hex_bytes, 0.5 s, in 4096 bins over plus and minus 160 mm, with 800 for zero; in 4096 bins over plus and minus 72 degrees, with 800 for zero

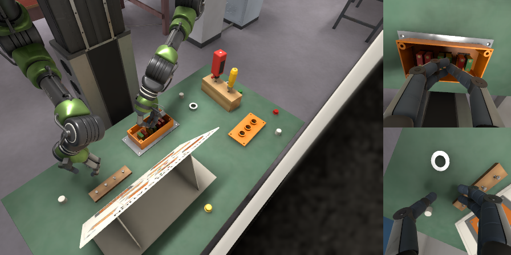R -316 691 335, 0 100 0, 100 0 5, 40, tips 0 -29 145, 12 28 146, -12 28 146. L -126 691 540, 0 100 1, -68 0 -73, 0, tips 0 7 145, 12 -4 146, -12 -4 146. Base. Camera 1604, 5 79 61, 100 -6 0

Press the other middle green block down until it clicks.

8067FE7FD800800800AE38008008008008008008008008007E67D5904800800800FFF800800800800800800800800800800800800
